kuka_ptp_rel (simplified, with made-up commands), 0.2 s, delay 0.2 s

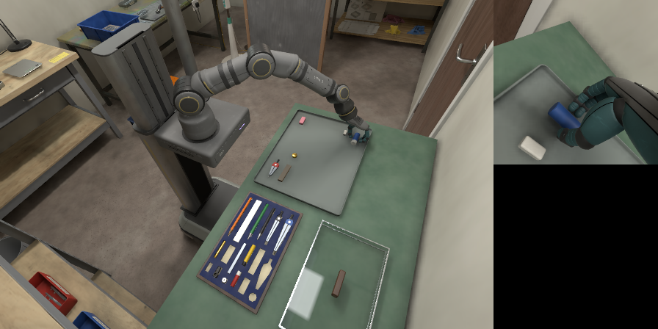R joints -37 65 -6 63 -38 28 68, 596 299 21, 0 0 -100, 100 -3 0, 27, tips 13 19 104, 17 59 105, 4 59 105. Torso joints 567. Base. Camera 628 -493 799, -37 49 -79, 87 49 -11

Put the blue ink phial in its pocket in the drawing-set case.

GRIP(15.8)
SET_thumb({thumb_x 0.1, thumb_y 1.6, thumb_z 0.0})
SET_index({index_x 0.0, index_y -2.8, index_z 0.1})
SET_middle({middle_x 0.0, middle_y -2.8, middle_z 0.1})
